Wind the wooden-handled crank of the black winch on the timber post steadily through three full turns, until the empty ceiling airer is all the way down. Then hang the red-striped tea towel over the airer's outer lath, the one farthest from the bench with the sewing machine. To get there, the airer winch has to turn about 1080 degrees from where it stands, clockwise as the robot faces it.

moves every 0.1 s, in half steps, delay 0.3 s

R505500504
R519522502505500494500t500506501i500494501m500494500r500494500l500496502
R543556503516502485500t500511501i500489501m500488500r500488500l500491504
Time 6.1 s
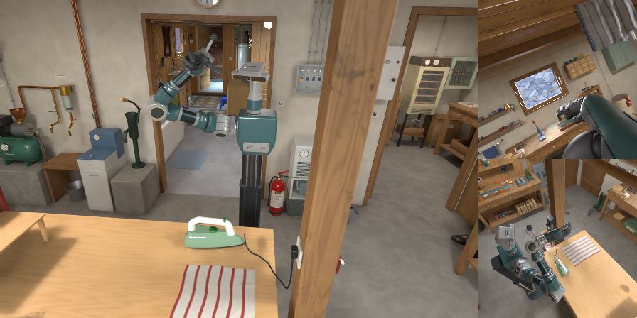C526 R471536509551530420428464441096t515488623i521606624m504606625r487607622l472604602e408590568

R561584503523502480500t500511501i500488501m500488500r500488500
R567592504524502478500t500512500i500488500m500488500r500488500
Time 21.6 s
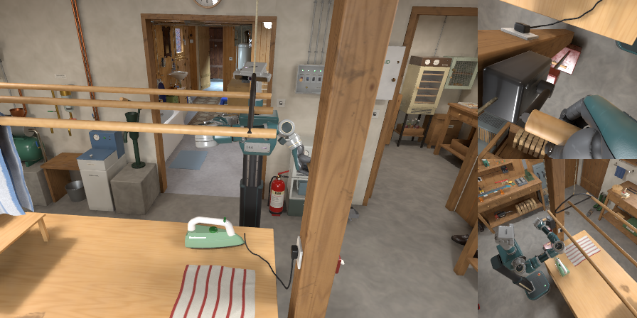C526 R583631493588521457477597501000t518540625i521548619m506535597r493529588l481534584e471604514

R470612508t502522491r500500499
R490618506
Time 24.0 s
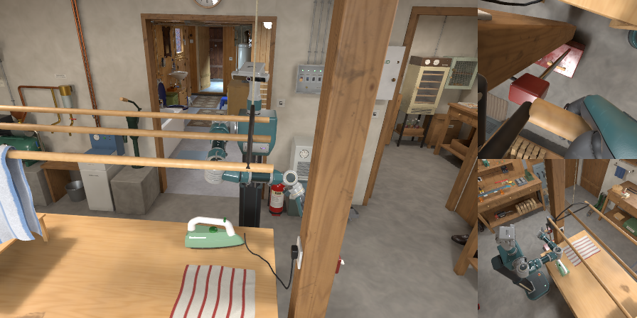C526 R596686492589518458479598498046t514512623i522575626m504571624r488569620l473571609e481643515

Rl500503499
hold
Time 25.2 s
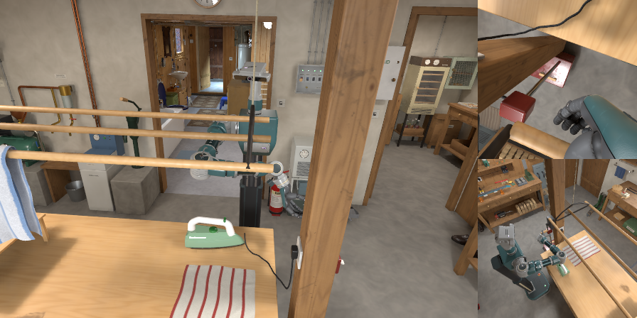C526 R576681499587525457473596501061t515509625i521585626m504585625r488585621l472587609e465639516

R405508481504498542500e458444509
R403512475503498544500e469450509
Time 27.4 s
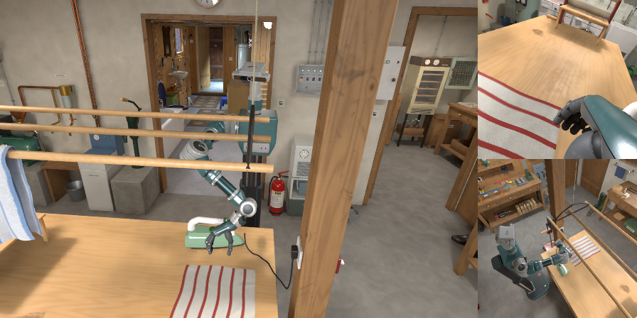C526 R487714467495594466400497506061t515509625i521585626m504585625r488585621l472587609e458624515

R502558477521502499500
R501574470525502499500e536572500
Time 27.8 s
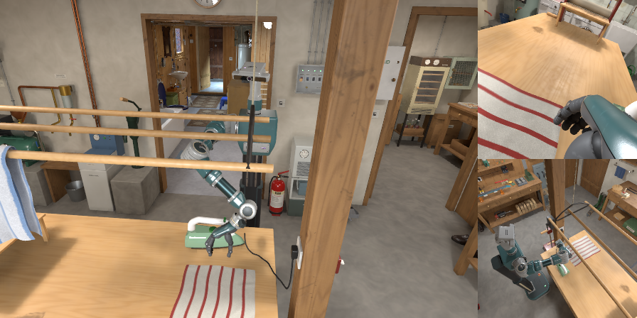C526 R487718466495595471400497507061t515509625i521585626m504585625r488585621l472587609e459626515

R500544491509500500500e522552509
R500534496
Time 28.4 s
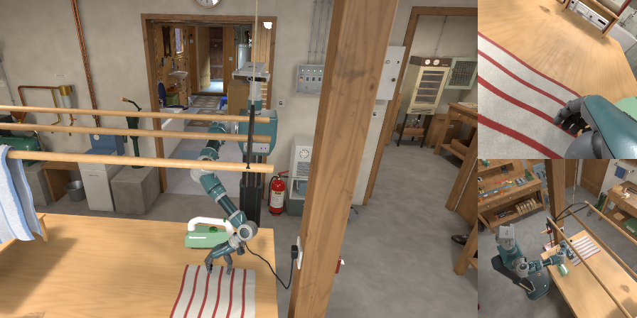C526 R487735461495599486400496507061t515509625i521585626m504585625r488585621l472587609e467644517

hold
Rt501503500i500498500m501497500r500497500l500497500
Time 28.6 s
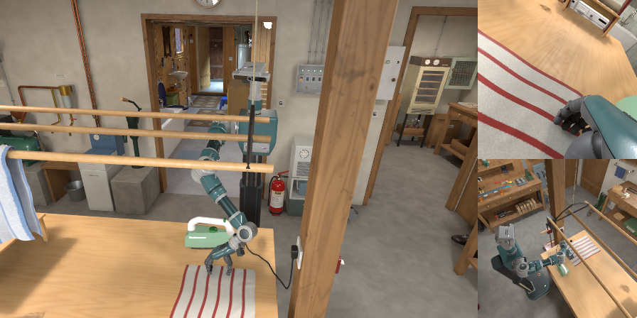C526 R487736460496599486400497507061t514509624i521585626m504585625r488585621l472587609e468645517

R505506503t501505500i500496500m500495500r500495500l500495500
R507506503r500495500l500495500
Rt501505500i500495499m500495500r500495500l500495500
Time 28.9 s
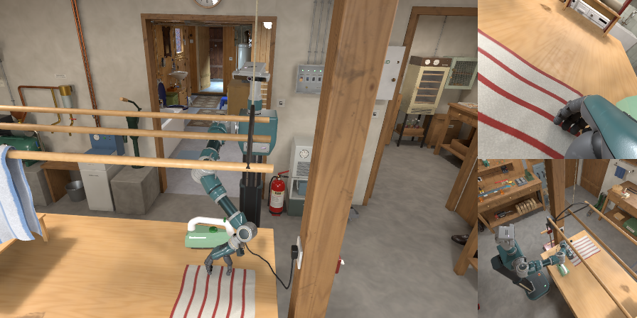C526 R487736460496599486400497507061t514509624i521585626m504585625r488585621l472587609e468645517

Rt501505501i500495500m500496501r500495500l500495500
Rt501505500i500495500m500496500r500495500l500495500
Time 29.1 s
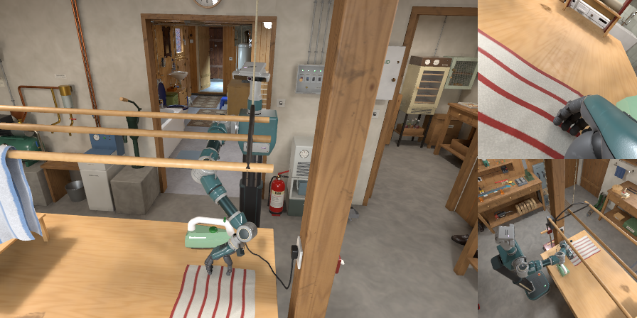C526 R487736460496599486400497507058t514510624i521583626m504583625r488582621l472584609e468645517

R501506503i500495500m500496500r500495500l500495500
Rt501505500i500495500m500495500r500495500l500495500
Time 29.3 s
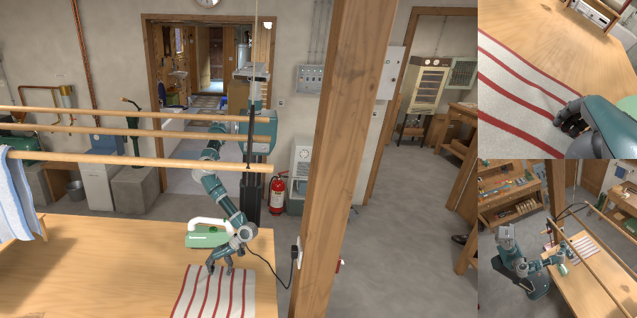C526 R488736460496599486400497507053t514512624i521580625m504580625r488579621l472581609e468645517

Rt501505500i500495500r500495500l500495500
Rt501505500i500495500m500496500r500495500l500495500
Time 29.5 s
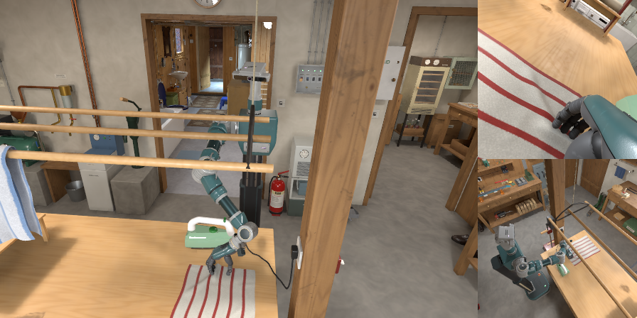C526 R488736460496599486400497507050t514513625i521577625m504578625r488576621l472577609e469645517

Rt501506500i500495500m500496500r500495500l500495500
Ri500495500m500496500r500495500l500495500
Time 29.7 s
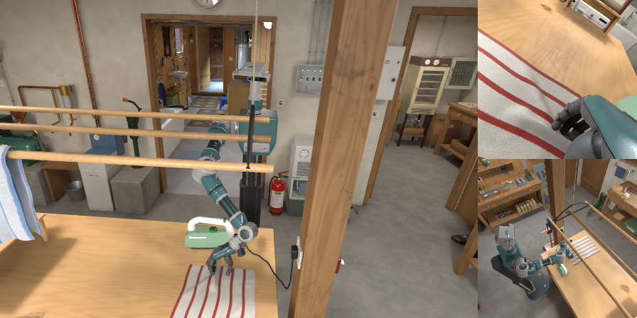C526 R488736460496599486400497507046t514514624i521573625m504576625r488573621l472574609e469645517

Rt500506500i500495500m500496501r500495500l500495500
Rt500506500i500495500m500496501r500495500l500495500
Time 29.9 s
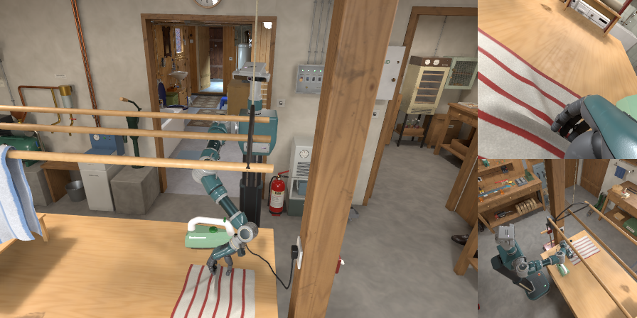C526 R488736460496599486400497507042t515515624i521570625m504574625r488570621l472571609e469645517

Rt500507500i500495500m500496500r500495500l500495500
Rt500507500i500495500m500495500r500495500l500495500
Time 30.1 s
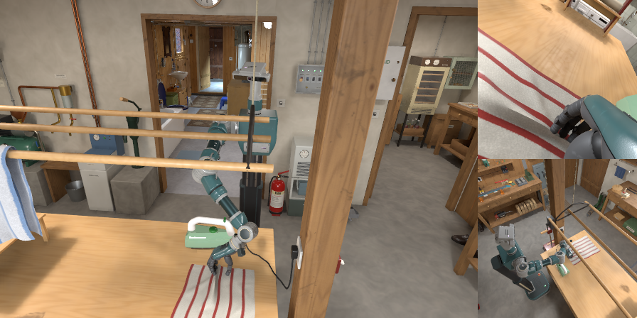C526 R488736460496599486400497507038t515516624i521567625m504571625r488566621l472568609e469645517

Rt500507500i500495500m500496500r500495500l500495500
Rt500508500i500495500m500496501r500495500l501495500
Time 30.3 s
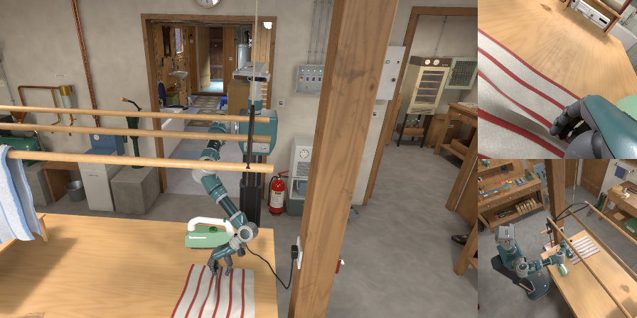C526 R488736460496599486400497507033t515518625i521564625m504568625r488563622l472564609e469645517

Rt500508500i500494500m500496501r500495500l501495500
Rt500508499i500494499m500496500r500495500l500495500
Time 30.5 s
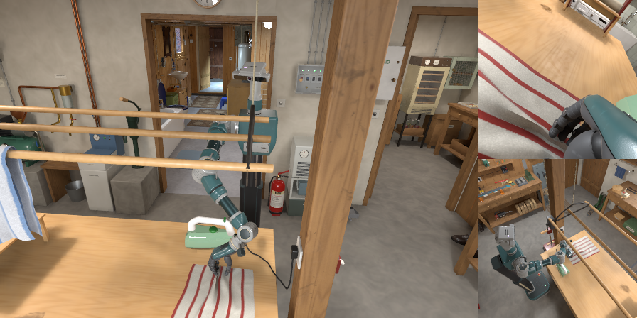C526 R488736460496599486400497507028t515520625i521561625m504566625r488560622l472561609e469645517

Rt499508499i500494499m500495500r500495500l500495500
Rt499507499i500495499m500496500r500495500l500495500
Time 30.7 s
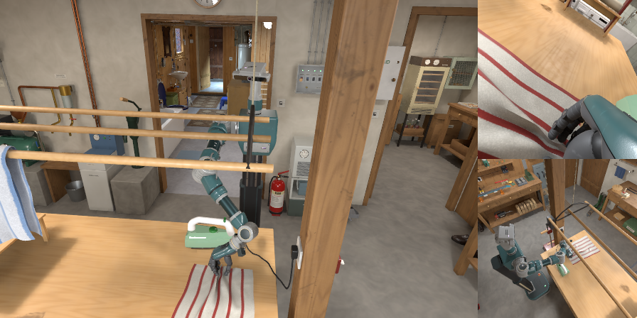C526 R488736460496599486400497507022t515523625i521558626m504563625r488557622l472558609e469645517

Rt499506500i500496500m500496501r500495500l500496500
Rt499506500i500496500m500496501
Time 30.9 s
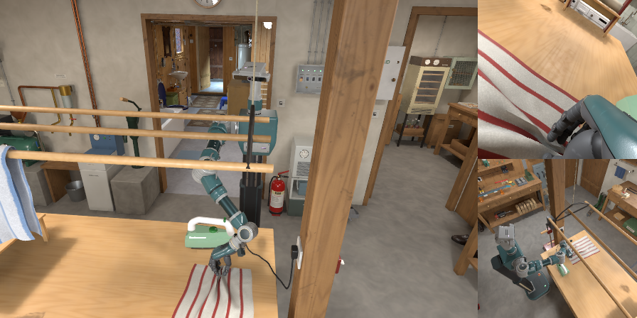C526 R488736460496599486400497507015t516527625i521554625m504560625r488554622l472555609e469645517

Rt500507500i500495499m500496501
Rt500508499m500496500
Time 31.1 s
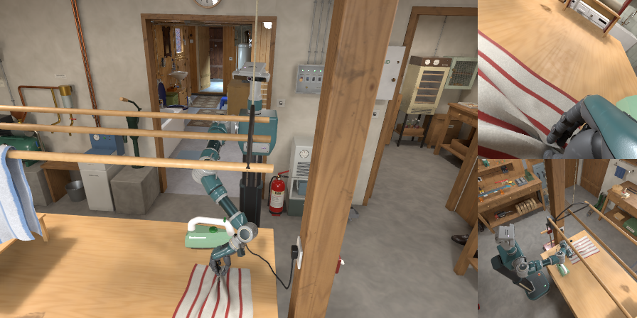C526 R488736460496599486400497507008t516531624i521552625m504556625r488551622l472552609e469645517

Rt500503499i499497499m500495500
Rt500504499i499498499m500498500
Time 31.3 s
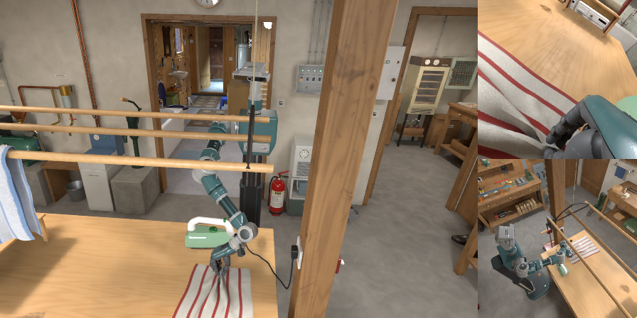C526 R488736460496599486400496507005t515532625i522551626m504554625r488548622l472549609e469645517

R502496505500500500500t501520493i498489495m500497498
R501472507t504535484i498482491m500495496
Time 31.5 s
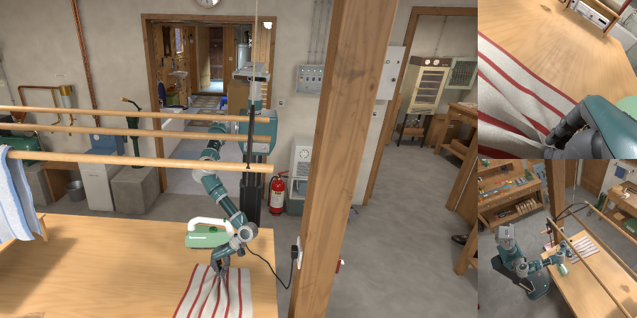C526 R488736460496599486400497507001t515534625i522549625m504551625r488547622l472549609e469645517

R500444509494500499500t506543476i497476487m501491494
R500420513487500500500m501492495
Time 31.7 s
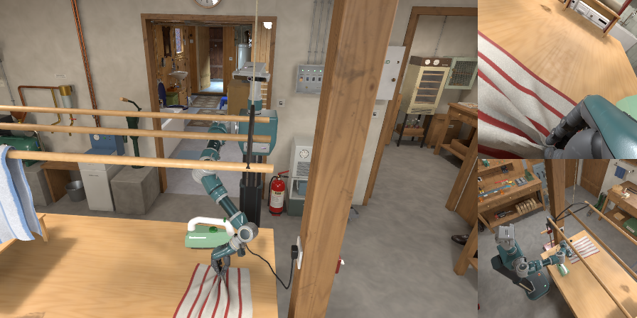C526 R488736460496599486400497507000t515534625i521549625m504548625r488547622l472549609e469645517

R499410520482500500500
R500404522480500499500
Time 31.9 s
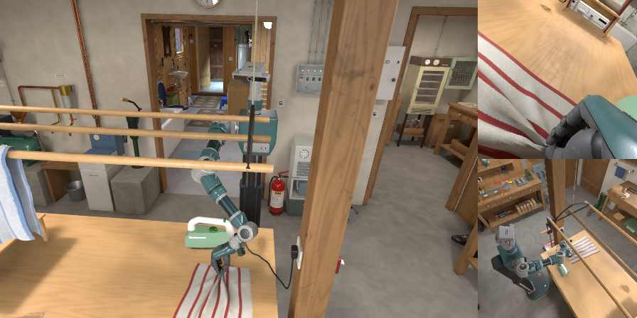C526 R488734460496599486400497507000t515538624i520549625m504548624r488547622l472549609e467644516

R500400522479500498500t506539477
R500400522477500498500
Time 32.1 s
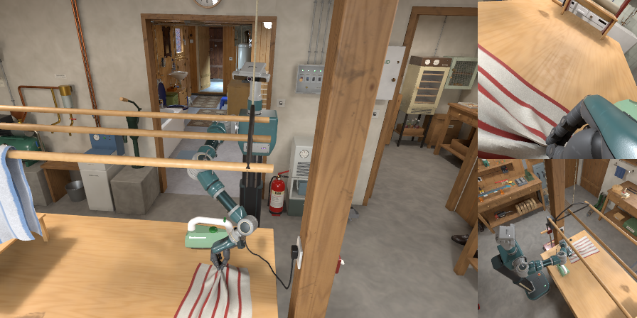C526 R488727461496598482400497507000t515539624i521549625m506549624r488547622l472549609e463638516

R500418518480500499500
R502456510489500499500
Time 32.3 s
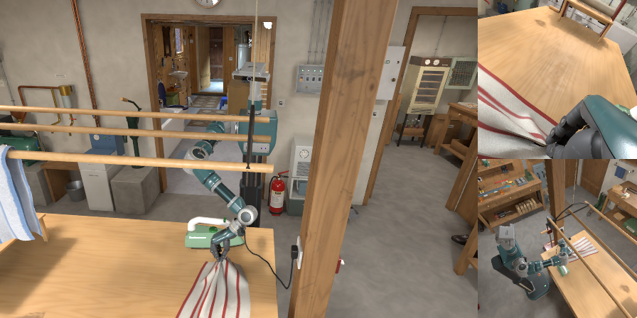C526 R487717463496597475400498507000t515539624i521549625m505549624r488547622l472549609e457632516

R503488504
hold
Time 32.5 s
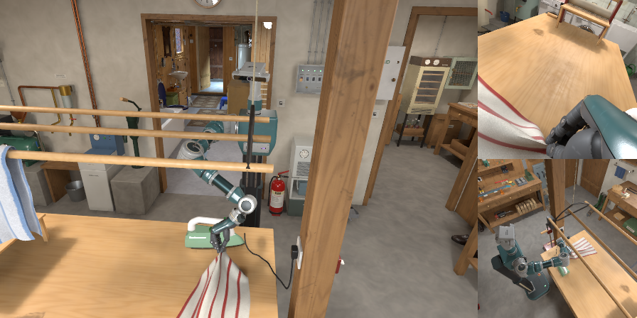C526 R487706465497594467400500507000t515539624i521549625m504549624r488547622l472549609e452625517

hold
hold
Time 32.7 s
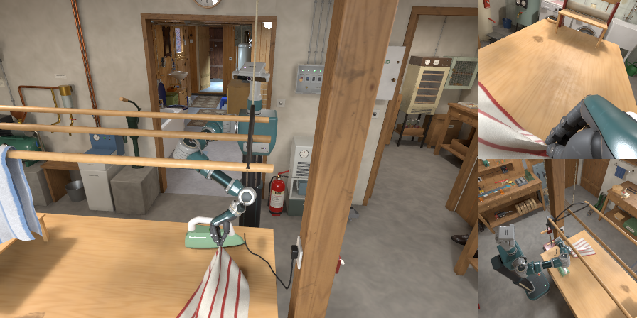C526 R487701466498592462400500507000t515540624i521549625m504549624r488547622l472549609e450622518

hold
R502500505
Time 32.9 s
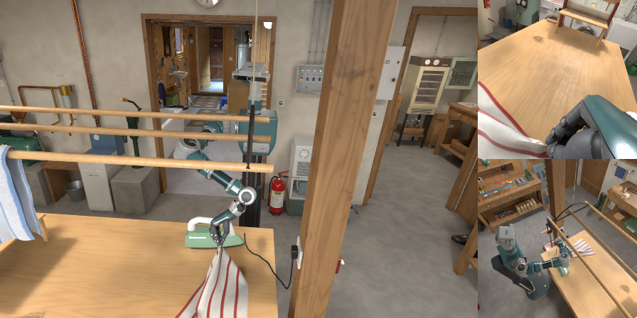C526 R487701466498593462400500507000t515540624i521549625m504549624r488547622l472549609e450622518

hold
hold
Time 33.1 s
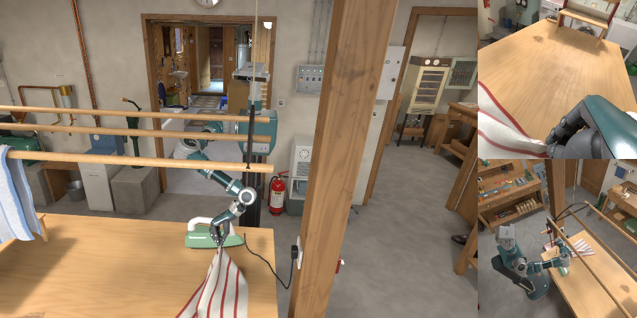C526 R487701466498593462400500507000t515540624i521549625m504549624r488547622l472549609e450622518

hold
hold
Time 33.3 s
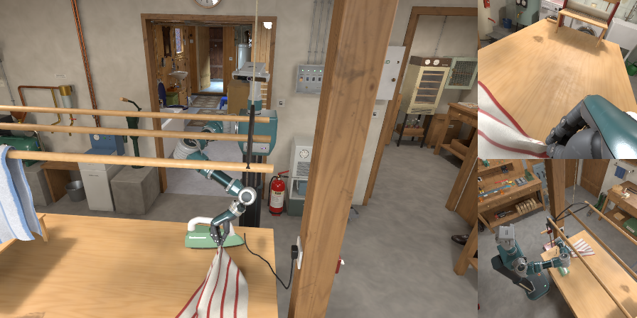C526 R487701466498593462400500507000t515540624i521549625m504549624r488547622l472549609e450622518

hold
R471464515490500502500
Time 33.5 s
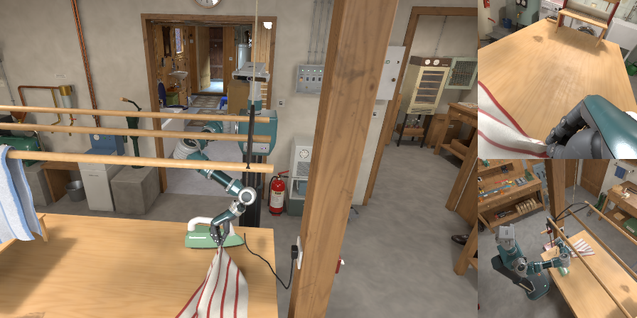C526 R487701466498593462400500507000t515540624i521549625m504549624r488547622l472549609e450622518

R442430528481500502500
R423410536475500501500
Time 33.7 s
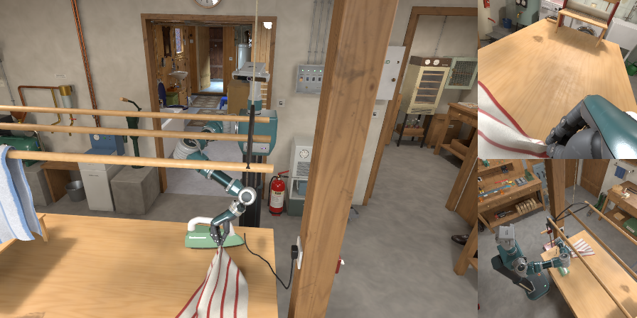C526 R487701466498593462400500507000t515540624i521549625m504549624r488547622l472549609e450622518

R424414537475500501500
R426416533477500502500
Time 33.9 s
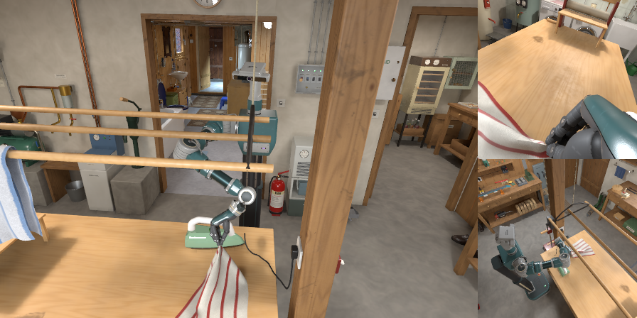C526 R486699467497592461400500507000t515539624i521549625m504549624r488547622l472549609e448621519

R430416530477500502500
R430416530477500502500
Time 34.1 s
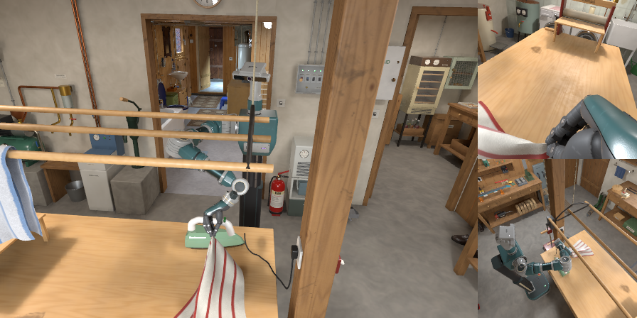C526 R477690470497588453400500506000t515539624i521549625m504549624r488547622l472549609e438615524

R429416532475500501500
R426416533475500501500
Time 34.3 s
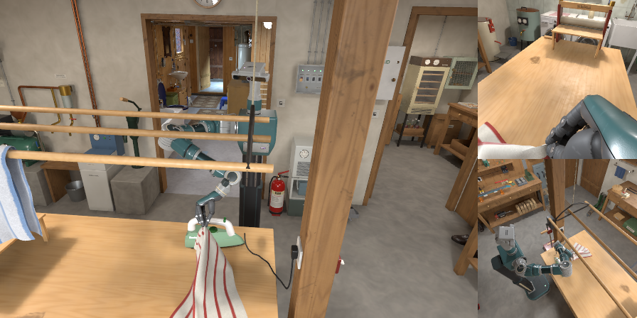C526 R469681473497584445400500506000t515539624i521549625m504549624r488547622l472549609e430610530

R426416533477500502500
R429416532477500502500
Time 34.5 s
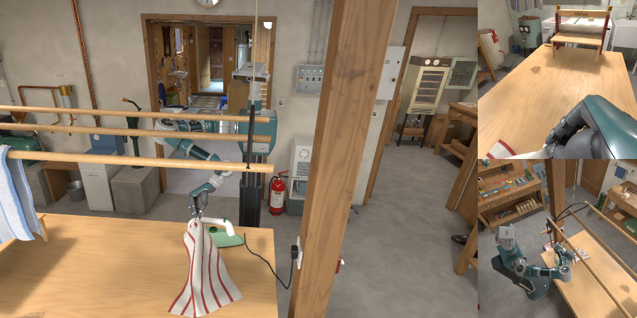C526 R462672476497579439400500506000t515540624i521548625m504549624r488547622l472549609e422607538

R429416532477500502500
R430416535477502502500
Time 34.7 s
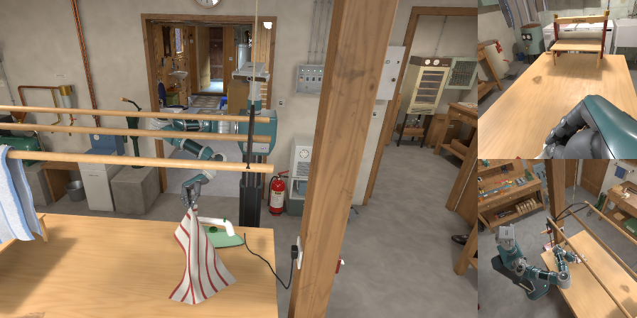C526 R454663479496573432400501506000t514540624i521548625m504549624r488547622l472549609e414605547

R432416538477502502500
R436416545481500502500
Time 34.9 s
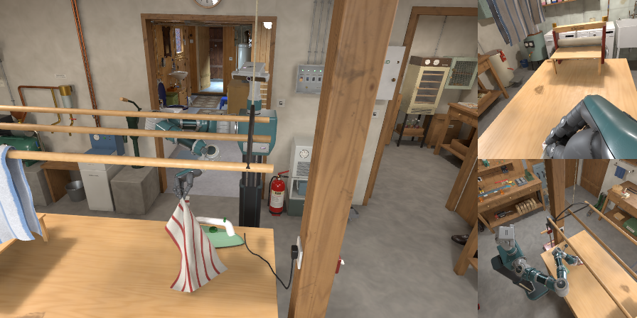C526 R446655482496568426400500506000t514539624i521548625m504549624r488547622l472549609e408604558

R440418551484500501500
R443418557488500501500
